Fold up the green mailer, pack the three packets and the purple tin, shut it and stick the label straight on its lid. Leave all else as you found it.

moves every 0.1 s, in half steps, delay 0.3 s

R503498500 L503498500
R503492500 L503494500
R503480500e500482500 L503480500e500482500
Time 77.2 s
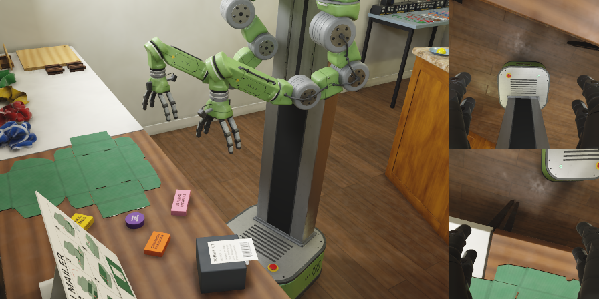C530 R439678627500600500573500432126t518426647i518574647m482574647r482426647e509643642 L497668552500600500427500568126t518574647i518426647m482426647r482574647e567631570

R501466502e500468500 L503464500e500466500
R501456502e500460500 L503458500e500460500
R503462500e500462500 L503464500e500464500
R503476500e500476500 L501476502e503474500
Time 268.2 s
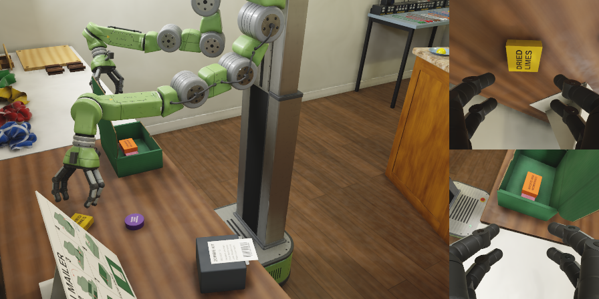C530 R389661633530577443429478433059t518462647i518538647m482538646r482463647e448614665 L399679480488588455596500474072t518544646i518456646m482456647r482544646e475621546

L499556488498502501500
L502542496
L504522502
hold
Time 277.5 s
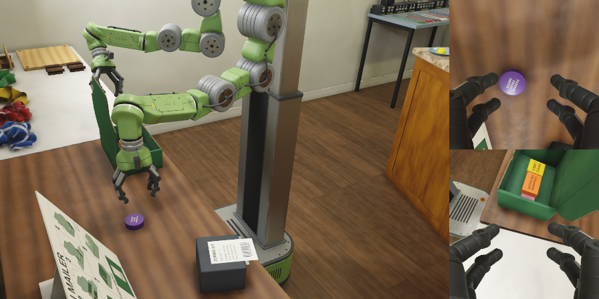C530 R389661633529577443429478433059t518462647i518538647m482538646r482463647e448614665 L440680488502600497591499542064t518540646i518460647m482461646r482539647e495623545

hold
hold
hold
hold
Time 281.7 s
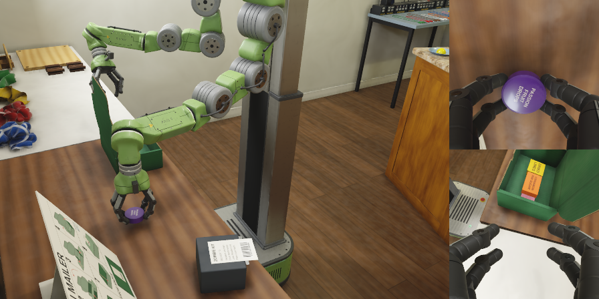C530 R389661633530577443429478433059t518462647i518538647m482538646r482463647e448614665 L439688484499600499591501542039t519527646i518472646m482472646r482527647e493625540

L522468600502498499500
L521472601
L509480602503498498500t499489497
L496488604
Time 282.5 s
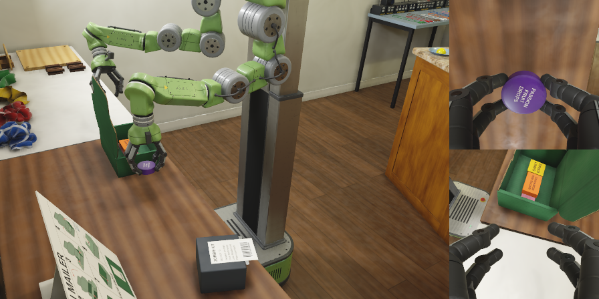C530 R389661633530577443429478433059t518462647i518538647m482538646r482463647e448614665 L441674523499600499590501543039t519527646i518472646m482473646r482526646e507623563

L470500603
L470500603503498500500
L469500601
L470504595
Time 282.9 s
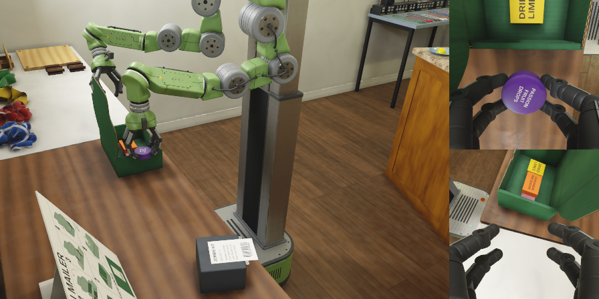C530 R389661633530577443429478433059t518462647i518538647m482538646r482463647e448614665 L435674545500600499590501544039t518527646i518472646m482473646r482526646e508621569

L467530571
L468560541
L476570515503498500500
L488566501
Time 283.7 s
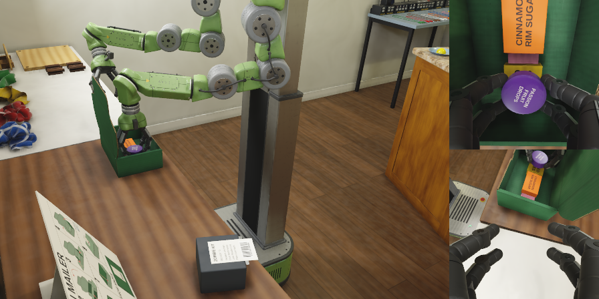C530 R389661633530577443429478433059t518462647i518538647m482538646r482463647e448614665 L424689566501600500589499546039t518527646i518472646m482473646r482526646e500625573

Lt500492498i500511497m500510497r500490497
Lm500510498
hold
hold
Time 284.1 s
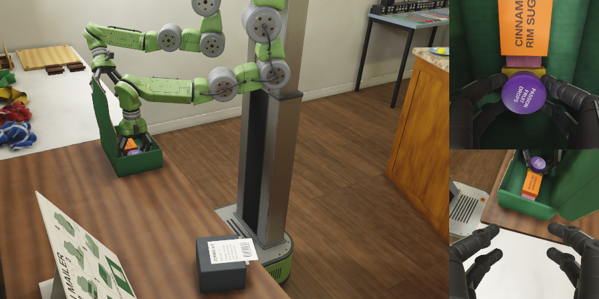C530 R389661633530577443429478433059t518462647i518538647m482538646r482463647e448614665 L424693566500600500589500546039t519527646i518472646m482473646r482527646e501627573

L503498498
L504498495
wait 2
L503500500
hold
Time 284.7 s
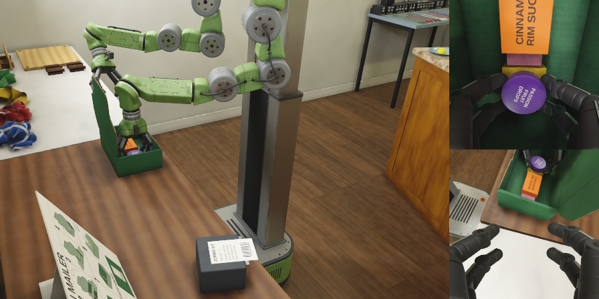C530 R389661633530577443429478433059t518462647i518538647m482538646r482463647e448614665 L424693566500600500589500546039t519527646i518472646m482472646r482527646e501627573

Lt500496499i500506499m500506499r500495499
Lt500501500i500501500m500501500r500500501
Li500499500m500499500r500501500
Lt500501500i500498500m500498500r500501500
Lt500502500i500498500m500498500r500502499
Lt500503500i500498500m500497500r500503500
Lt500508500i500493500m500493500r500508500
hold
Lm500495500
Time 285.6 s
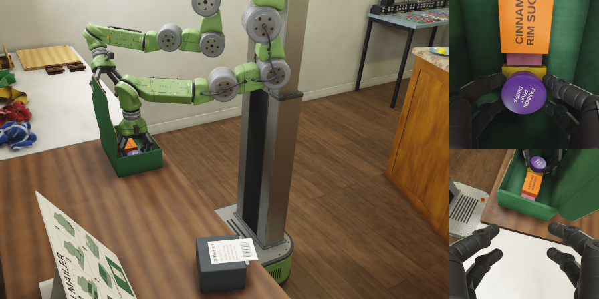C530 R389661633530577443429478433059t518462647i518538647m482538646r482463647e448614665 L424693566500600500589500546045t519531646i518469646m482469647r482530646e501627573

hold
R494500492499504496500t500505500i500495500m500495500r500505500 L501498502t500504500i500495500m500495500r500505500
R479502478499510488500e469508495 L499498506t500510500i500490500m500490500r500511500e497498500
R463504462500516483500t500505500i500495500m500495500r500505500 L497498510t500514500i500486500m500486500r500515500
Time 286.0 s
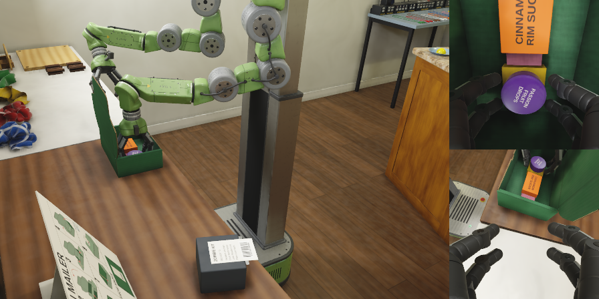C530 R389661633530577443429478433059t518462647i518538647m482538646r482463647e448614665 L424693566500600500589500546058t519537646i518463646m482463647r482536646e501627573

R451506452501520477500t500504500i500496500m500495500r500504500 L495498511r500511500
R441508446501524474500t500507498i500491498m500491498r500509498 L492496513
R439508443501526474500t500502500i500498500m500498500r500502500 L495498514
R442508443500526476500 L495498514
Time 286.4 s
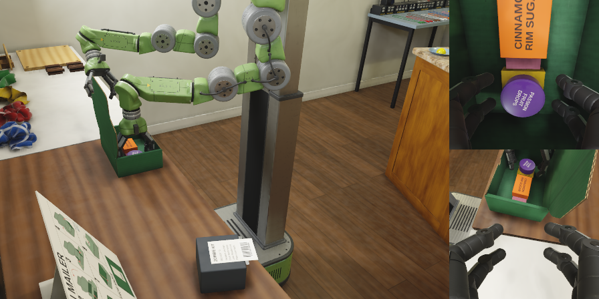C530 R381662626533572440420488441048t518468647i518532647m482532647r482468647e438614664 L423692567500600500589500546084t519551647i518450647m482450647r482550647e500626574

R442506443500526476500m500502501 L495496514
R452508443499524474500 L495496514
R467508440497524472500 L495498514
R488508439494522475500 L497506510
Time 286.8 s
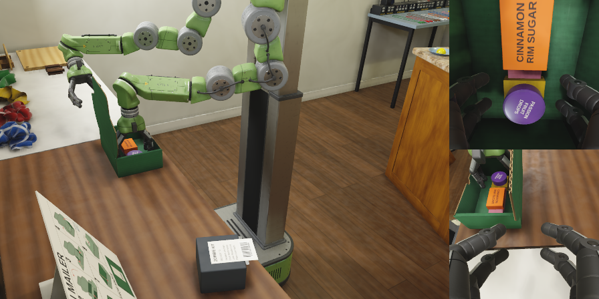C530 R370665615537566434411504454043t518470647i518529647m482530646r482471647e425611661 L421692570500600500589500546087t519552646i518449647m482449647r482551647e499626574

R515504442491516477500 L501520504
R526502457491510484500 L504528499
R516500478495506494500 L504526499
R508500494 L503520500
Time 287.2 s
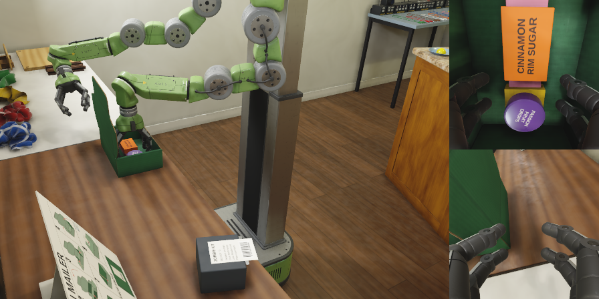C530 R365666600540554426408524468044t518470647i518530647m482530647r482470647e413608655 L420694573500600500589500546088t519552646i518448647m482448647r482552647e497626575

L501514502
L503510500
Lm500499500
Li500499500
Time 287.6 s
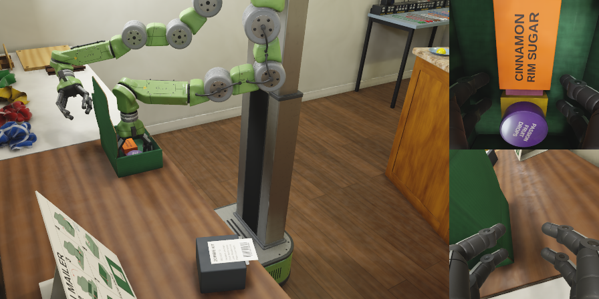C530 R367666598540551424408526470044t518470647i518530647m482530647r482470647e415609655 L420698573500600500589500546087t519552646i518449646m482449646r482552646e497628575

hold
Lm500498500r500499501
R511498505496502495500 L503518500i500498500
R525500514492504489500e519526513 L503530500
R537504520492502489500e532538517 L506536501m500497500r500497501
R540504521e542540514 Li500496501m500496501r500496502
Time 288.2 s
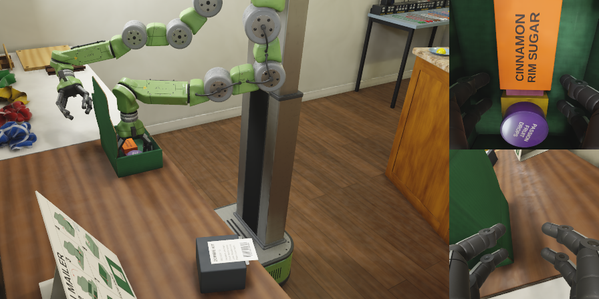C530 R367666598540551424408526470044t518470647i518530647m482530647r482470647e415609655 L420698573500600500589501546087t519552646i518449646m482449646r482553646e497628575

R539502516e547536511 Li500495501m500495501r500495502e504512499
R539500509e549534509
R535498504497494507500r500496500e543536506 Lt499499501i500494501m500494501r500494503
R526496501492488520500 Lr500493503
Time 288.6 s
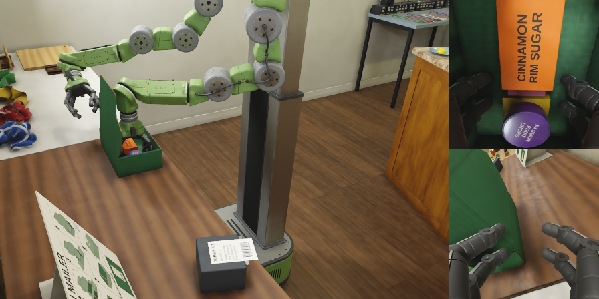C530 R374666601541546421409530471044t518470647i518530647m482530647r482472647e421616658 L419698572499600499589501546086t519553646i518450646m482450646r482555645e496628575

R516496498488482528500r500494500 Li500493501m500493501
R512494496489480530500 Lt499499500m500493500r500493502
R516496491492484526500r500495501 Li500493500m500493500r500493502
R520496483494488519500t500493501 Lt500499500m500492500r500492502
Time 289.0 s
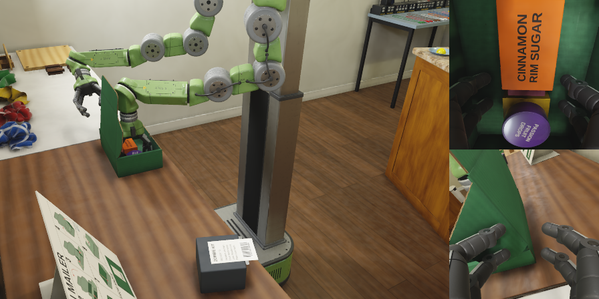C530 R381665603540547421408519465042t518472646i518530647m482530647r482472646e432624659 L419698572499600499589501546086t518552647i518450647m482450647r482554646e496628575

R522498472495492511500t500490502r500499500 Lt500499500i500492500
R521500460t501487503r500502500 Li500492500r500491502
R518502453t501486503 Li500492500m500496499
R511502450500500500500t501491502r500502500 Li500492500m500497499r500491502
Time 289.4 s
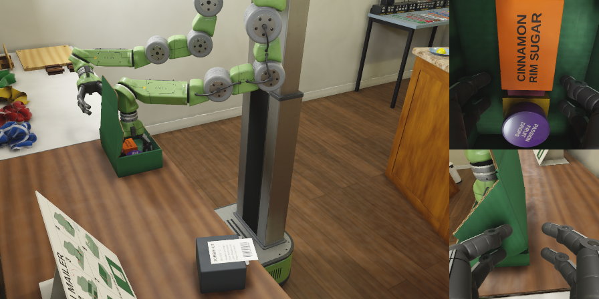C530 R385664602540550423411501455035t518479644i518530647m482530647r482467647e436626658 L419698572499600499589501545086t518552647i518449647m482446647r482554646e496628575

R503502453 Lt501500500i500492500r500491503
R494502457t500499501 Lm500502500r500490503
R494502467t500500499i500495500m500495500r500505500 Lm500504500
hold
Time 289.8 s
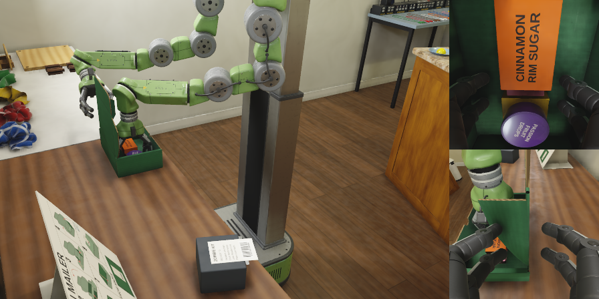C530 R389664593540550423412500453050t519464647i518530647m482530647r482469647e438627655 L419698573499600500589501545087t518551647i518449646m482444646r482554646e496628575

R499500496t500501499i500495500m500495500r500505500 Lt500501500i500491500m500503500r500489502
R500502497i500495500m500495500r500501500
R500502497i500495500m500495500 Lr500488502
R500502497i500495500m500495500 Li500491500
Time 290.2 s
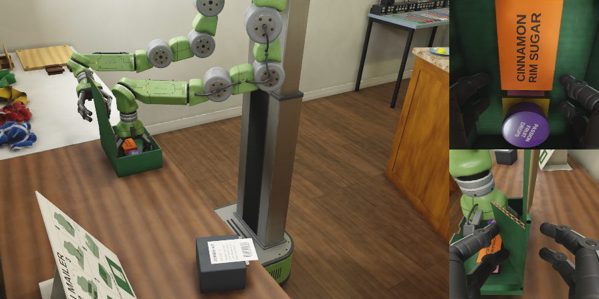C530 R388664588540550423412500453047t519463647i518526647m482526647r482473647e437627653 L419698573500600500589500545086t519551647i518449646m482447646r482554646e496628575

Ri500495500m500495500
R500502497i500495500m500495500
Ri500495500m500495500 Lr500488503
R500502497i500494500m500495500 Lm500501501
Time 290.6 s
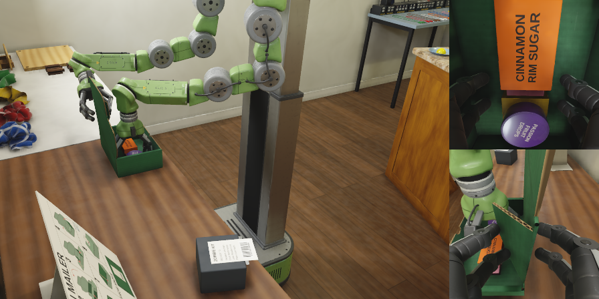C530 R389664588540550423411500454041t519463647i518520647m482520647r482473647e438627653 L420698573500600500589500545088t519552647i518448646m482448646r482553646e496628575

R500502497i500494500m500495500 Lr500487503
R500504497i500494500m500495500 Li500490501
Ri500500499m500495500
Ri500501499m500495500 Li500491500r500486502
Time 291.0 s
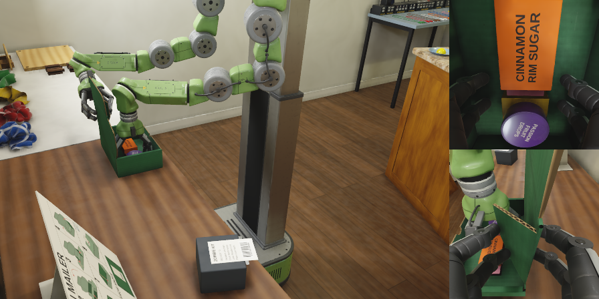C530 R390664588540550423411500454036t519463647i518515647m482514647r482473647e439628653 L419698573500600500589500545088t519552647i518448646m482448646r482554647e495628575

R498502497t500506499i500491497m500493497r500508498
Rt500517496i500476489m500479489r500523492
Rt500527492i500465480m500468479r500535484
Rt500523492i500469479m500469478r500534483 Lm500501500r500486502
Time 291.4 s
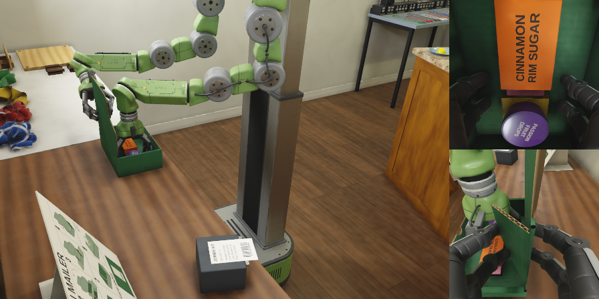C530 R390664588540550423411500454035t519463647i518513647m482511647r482473647e439628653 L420698573500600500589500545089t519552647i518447647m482448647r482553647e496628575

R496500501t500514495i500478485m500476483r500529485
hold
Li500492499r500485501
hold
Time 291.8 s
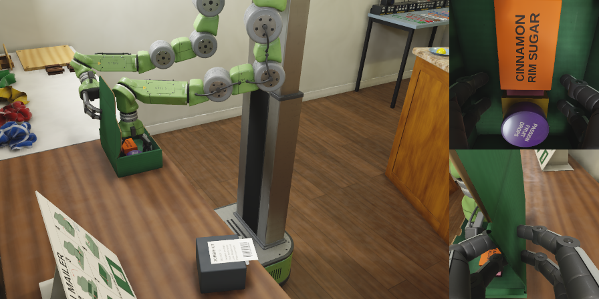C530 R390664588540549423411500454003t519478643i518498641m482501642r482484644e439628653 L420698573500600500589500545089t519552647i518447647m482447647r482553646e496628575

Lm500501500
Li500493500
Lr500484502
Lm500502500
hold
Li500494500
hold
Lr500483502
hold
hold
Li500495500
Lm500503501
Lr500482502
Li500495501
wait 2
Lr500481502
Rt500510497i500483489m500482489r500522490 Li500495500
R497500510t500503499i500494497m500493497r500508497 Li500496500
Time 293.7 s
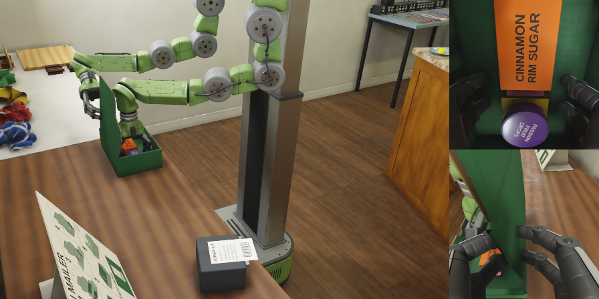C530 R390664588540549423411500454003t519478643i518498641m482501642r482484644e439628653 L419698573500600500589501545089t519552647i518447647m482448647r482553646e496628575

R500500517t500499500i500501500m500501500r500499500
R497500527t500499500r500499500
R495502534t500501500i500499499m500498499r500500499 Lr500480503
R493504535t500501500i500498499m500497498r500499500 Lm500503501r500480502
R492504533t500498499i500499498m500498497r500496500 Lr500479502
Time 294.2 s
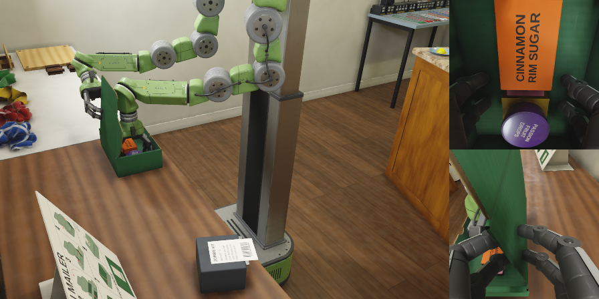C530 R391664590540550423411500454009t519476644i518501643m482505644r482483644e440628655 L419698573500600500589500545089t519552647i518447646m482448646r482554646e496628575

R489506533t500489501i500513500m500511499r500490502
R485506538t500493502i500513500m500511499r500495502 L507532500i500496501
R484502561t500490502i500525501m500520502r500492502 L507510500
R491502580503500500500t500493501i500527500m500517502r500491501 L504482499
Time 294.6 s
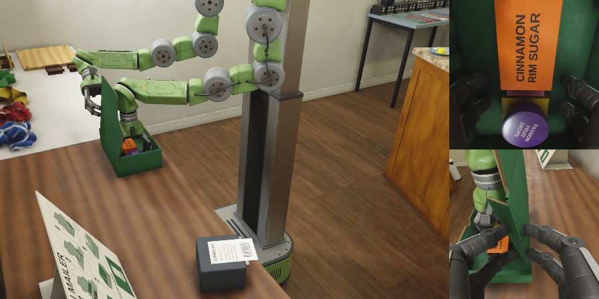C530 R389664598540550423411500454021t519472644i518509644m482509644r482479644e439627657 L419698573500600500589500545089t519552647i518447646m482448647r482553647e495628575

R520504569515498507500t500496501i500515501 L501440494i500499500
R553502546528494512500t500500501i500503501m500506501 L506406491502498503500t500498500m500501500r500494499
R572500535535492514500t500503500 L525408477510500507500t500492500i500507499m500506499r500498498e528486487
R577502531535492514500t500504500 L543426457521500512500t500488500i500510499m500510499r500496498e544510478
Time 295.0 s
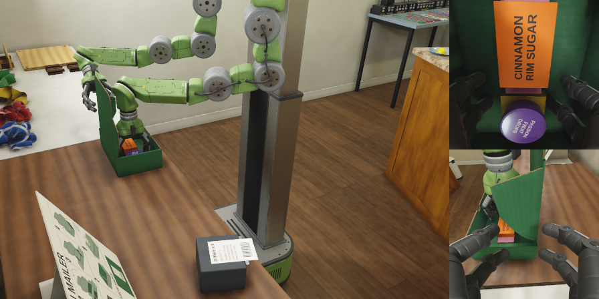C530 R388665612539553425411500454058t519462646i518536645m482530646r482470646e441625662 L419693572500600500589500546093t519552647i518443647m482450647r482535648e497626575

R573504529535492514500t500504500m500501500 L551444441529500513500t500489500i500511500m500511500e550520474
R566506524535490514500t500498500i500504500m500505500r500495500 L554454431533500515500t500492500i500512500m500512500r500498500e546522474
R556508506535492511500t500491500i500510500m500511500r500489500 L552460428533500515500t500490500i500512500m500511500
R552506483535496511500 L549466428533500515500t500495500i500512500m500505500
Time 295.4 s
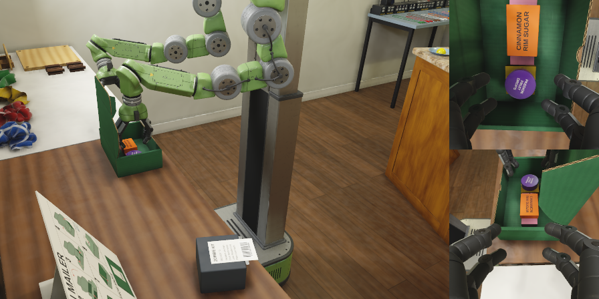C530 R403666620534575443413502450052t519466647i518533646m482532646r482468646e458624662 L427676565492599514589501546072t519541647i518453646m482459647r482530646e506626571

R546504454535498514500t500495500 L541474426534496513500t500495500i500506500m500504500
R543504432533498515500 L535482425534492510500t500497500i500505500
R537504422533498515500 L528486423536490509500t500498500i500502500m500503500r500498500
R535506418533500515500t500498500i500503500m500503500r500497500 L524490421536490509500t500494498i500509498m500509498r500492498
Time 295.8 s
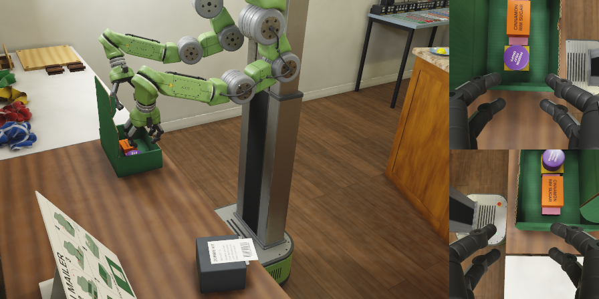C530 R414668617527590466414507449069t519457647i518542646m482542646r482458646e469625660 L436668550480591538588500547051t519533647i518466647m482468647r482530647e513625566

R525512418529502516500t500492500i500508500m500508500r500492500 L521492423534490510500t500499500i500501500m500502500r500499500
R512522420526502518500t500491500i500509500m500509500r500491500 L516494427533490508500i500501500m500498500r500503500
R489536424518502522500m500508500 L495494435527490507500r500505501
R470552428509504523500m500506500 L466496443521492505500
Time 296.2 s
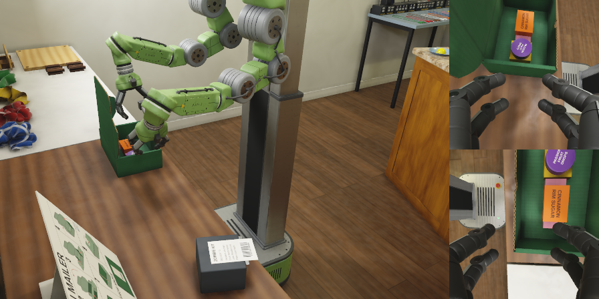C530 R420669602518598487414509451072t519456647i518544646m482544647r482456646e470625655 L441666535472578556585493552041t519528646i518471646m482474646r482526646e511622558

R471572449504504516500m500503500 L434500459514494502500
R483588473500502510500m500499500 L408502475
R493586493 L398504485500498500500
R498572504 L397502490500496500500
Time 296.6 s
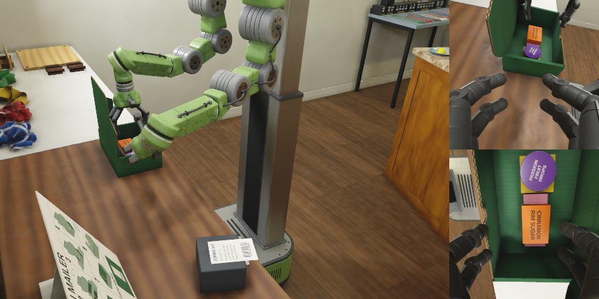C530 R415681585502600501411502454088t519448647i518552646m482554647r482448646e465631642 L434664521465563569582485555044t519530647i518470646m482470646r482530647e502617539

R501554504 L403504499504494499500
R501536504 L415506512509492499500
R502518503 L440506536516490498500
L464506553520488498500
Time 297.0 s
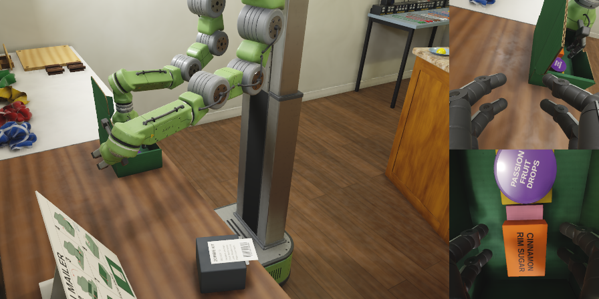C530 R414697584500600500411500454088t519448647i518552646m482552647r482448646e465638642 L412665518464560572581482555044t519530647i518470646m482470646r482530647e486614529

Rr500501501 L483506542513492498500
L493502517
hold
hold
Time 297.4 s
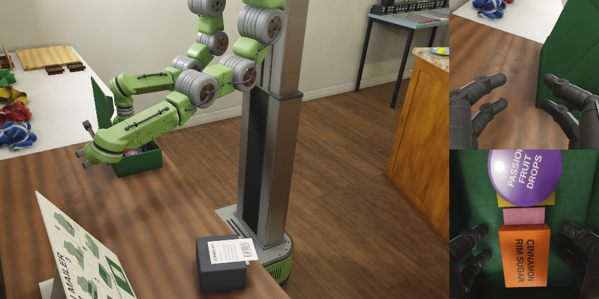C530 R414698584499600500411499454088t519448647i518552646m482552646r482448646e465639642 L403666525461552576577474557044t519530647i518470646m482470646r482530647e481613529

Rr500501501
hold
Rr500501502 L501498504
L499498506
hold
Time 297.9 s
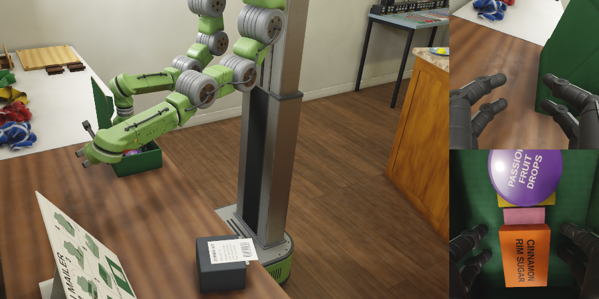C530 R414698584500600500411500454088t519448647i518552646m482552646r482448646e465638642 L403666525461551576577474558044t519530647i518470646m482470646r482530647e481614530

hold
hold
R502522503 L517500510508498501500
R502534503 L534502517516496501500
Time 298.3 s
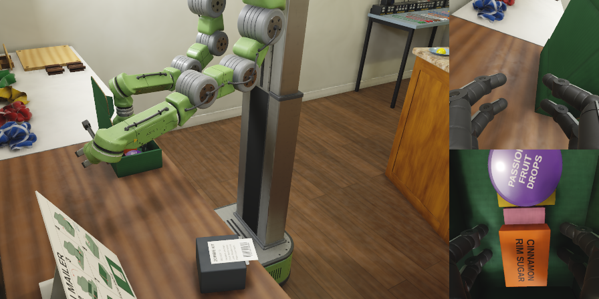C530 R414698584500600500411500454088t519448647i518552646m482552646r482448647e465638642 L403666526461551576577474558044t519530647i518470646m482470646r482530647e481614530

R505536506 L540504521513498501500
Ri500501501m500503501 L537502520
Rm500503501r500504502 L532502524
Rm500504501r500505502 L529500526500502500500
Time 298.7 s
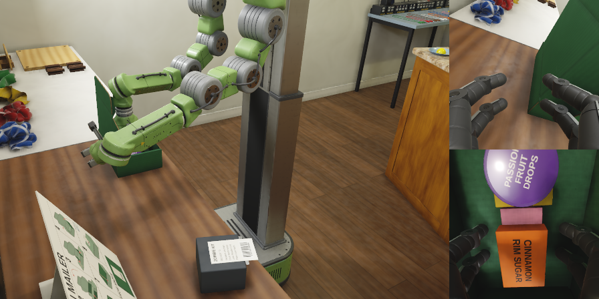C530 R413698583499600500411500454087t519448647i518551646m482550646r482445646e464638641 L408666529459546579576470557044t519530647i518470646m482470646r482529647e486617532

Ri500502501r500506502 L521498522494506509500
Rm500505501r500507502 L514494519487512517500r500505500
Rm500506501 L509494516484516522500
Rr500508502 L505494514483518524500r500506501
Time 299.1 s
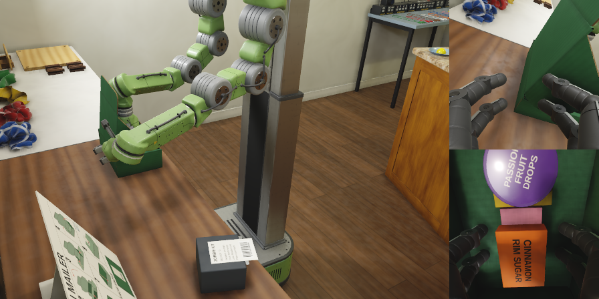C530 R413698583499600500411499454087t519448647i518551646m482549647r482445646e464638641 L415666533458546578578474557044t519530647i518470646m482470646r482527646e492619538

Ri500502500m500507500 L503494518485516523500
Rr500508502 L499494523488514518500
Ri500503500r500509502 L492492530497508512500t500508501r500501500
Rm500508500 L482488537503502508500t500511502r500498499
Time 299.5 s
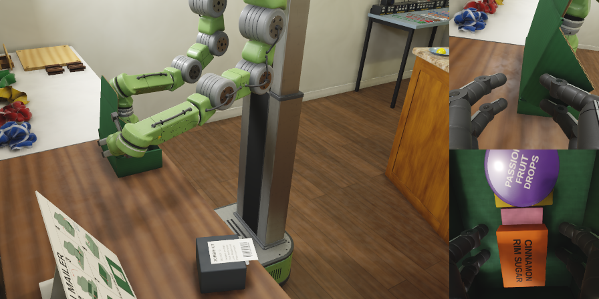C530 R413698583499600500411499454087t519448647i518551647m482550647r482445646e464638641 L417665536459549577586492550039t519525646i518470646m482470646r482530647e495621541

Rr500510503 L476484539509500506500t500511502
Rm500508500 L472482537511500505500t500510502r500498500
Rm500509500r500510503 L471484531514500505500
Rr500510503 L469482525514500505500t501502501
